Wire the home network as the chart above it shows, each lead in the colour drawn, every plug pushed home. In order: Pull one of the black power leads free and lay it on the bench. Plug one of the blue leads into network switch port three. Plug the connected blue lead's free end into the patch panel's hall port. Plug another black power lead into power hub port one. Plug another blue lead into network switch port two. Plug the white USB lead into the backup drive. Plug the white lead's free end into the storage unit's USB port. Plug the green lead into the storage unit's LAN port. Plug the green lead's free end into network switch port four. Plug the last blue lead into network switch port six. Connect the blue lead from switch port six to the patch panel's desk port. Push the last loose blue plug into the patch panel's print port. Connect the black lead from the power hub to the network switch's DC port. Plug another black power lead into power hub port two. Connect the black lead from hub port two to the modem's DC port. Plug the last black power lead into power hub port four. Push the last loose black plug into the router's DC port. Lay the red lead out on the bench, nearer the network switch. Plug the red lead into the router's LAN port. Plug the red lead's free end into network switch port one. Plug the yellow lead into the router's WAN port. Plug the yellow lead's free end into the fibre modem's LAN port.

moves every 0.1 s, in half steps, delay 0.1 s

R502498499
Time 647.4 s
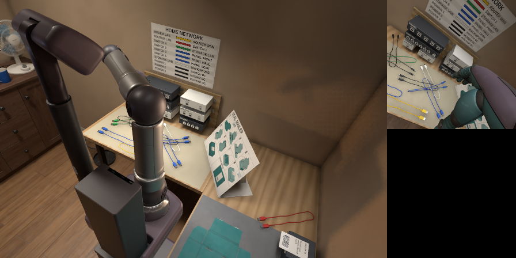C540 R442634471500600500550500587096t515488623i521606624m504606625r487607622l472604602e475580368

R500494497
R500484497e500484500
R502468496e500468500
R503448498e500452500
R503434498e500446500
R502434499e500444500
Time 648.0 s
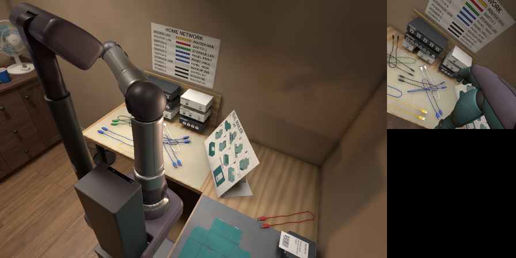C540 R442628471500600500550500586096t515488623i521606624m504606625r487607622l472604602e475574368

R500436497e501444502
R500442497e501444502
R503444498e501444502
R502444499e500444500
R502444499e500444500
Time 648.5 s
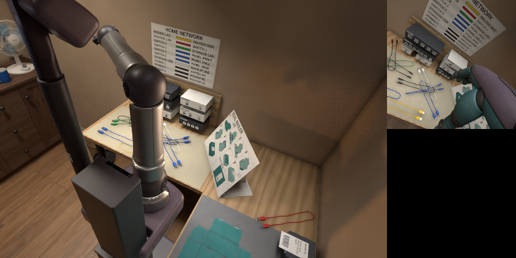C540 R442616471500600500550500587096t515488623i521606624m504606625r487607622l472604602e475563368

R500444497e500444500
R500450497e500444500
R503462498e501448502
R503478498
hold
